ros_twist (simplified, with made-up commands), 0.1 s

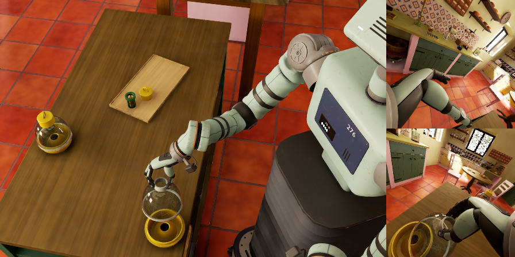R 513 -131 990, 17 32 -93, 87 -49 0, 31, tips 13 17 104, 17 58 105, 3 63 106. L 453 231 1129, 70 -66 -28, -60 -75 28, 81, tips 13 10 103, 18 -89 104, 3 -89 105. Base. Camera 600 435 1987, -19 -58 -79, -95 32 0

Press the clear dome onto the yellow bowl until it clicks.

right_twist: {linear: {x: 0.036, y: 0.169, z: -0.061}, angular: {x: -0.01, y: 0.00, z: 0.26}}
right_gripper: {position: 0.016}
right_thumb: {thumb_x: 0.000, thumb_y: 0.000, thumb_z: 0.000}
right_index: {index_x: 0.000, index_y: 0.000, index_z: 0.000}
right_middle: {middle_x: 0.000, middle_y: 0.000, middle_z: 0.000}
left_twist: {linear: {x: 0.000, y: 0.000, z: 0.000}, angular: {x: 0.00, y: 0.00, z: 0.00}}
left_gripper: {position: 0.081}
left_thumb: {thumb_x: 0.000, thumb_y: 0.000, thumb_z: 0.000}
left_index: {index_x: 0.000, index_y: 0.000, index_z: 0.000}
left_middle: {middle_x: 0.000, middle_y: 0.000, middle_z: 0.000}
cmd_vel: {linear: {x: 0.000, y: 0.000}, angular: {z: 0.00}}
